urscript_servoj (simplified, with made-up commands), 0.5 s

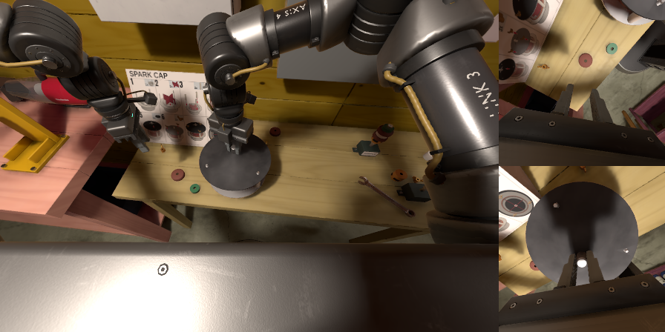R joints 112 -8 -106 97 -68 20 39, 442 50 200, 0 0 -100, -41 -91 0, 19. L joints 123 46 -124 122 -71 14 -93, 451 330 212, 0 0 -100, -96 -27 0, 32. Torso joints 697. Base. Camera 119 1 618, 52 0 -85, 0 -100 0
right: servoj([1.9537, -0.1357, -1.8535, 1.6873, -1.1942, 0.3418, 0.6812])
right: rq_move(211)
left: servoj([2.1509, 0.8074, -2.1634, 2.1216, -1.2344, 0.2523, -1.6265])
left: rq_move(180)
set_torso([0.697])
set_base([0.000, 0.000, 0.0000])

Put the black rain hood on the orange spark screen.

right: servoj([1.9429, -0.1387, -1.8589, 1.6869, -1.1910, 0.3313, 0.6829])
right: rq_move(172)
set_base([0.000, 0.000, -0.0004])
